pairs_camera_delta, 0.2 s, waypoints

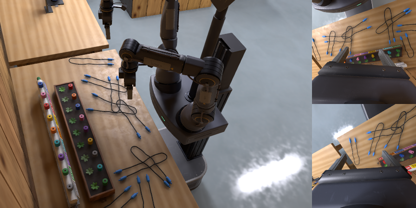R -252 -395 1596, -5 63 77, 6 77 -63, 110. L -115 -72 1311, -7 59 81, 6 81 -58, 93. Base. Camera 1326, 13 -63 -76

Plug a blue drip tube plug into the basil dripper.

R: position x=-1 y=-4 z=+4 rotation rx=+0.3 ry=+13.3 rz=+11.3 grip=-25 | L: position x=+3 y=+32 z=-17 rotation rx=+2.7 ry=+12.3 rz=+12.5 grip=-20 | base forward=+0 left=+0 turn_left=+0.0
